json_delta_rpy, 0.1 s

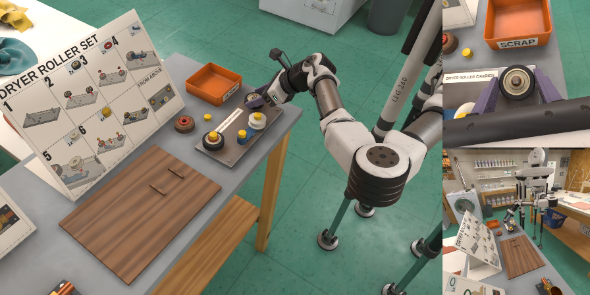R 435 -435 41, 24 -68 -70, -94 -34 1, 57. Base. Camera 1085 114 763, -46 -49 -74, -73 68 1

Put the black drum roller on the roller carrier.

{"arm": {"position": {"x": -0.2, "y": -0.2, "z": 0.3}, "rotation": {"roll": -0.3, "pitch": 0.0, "yaw": 0.0}, "grip": 0.67}}
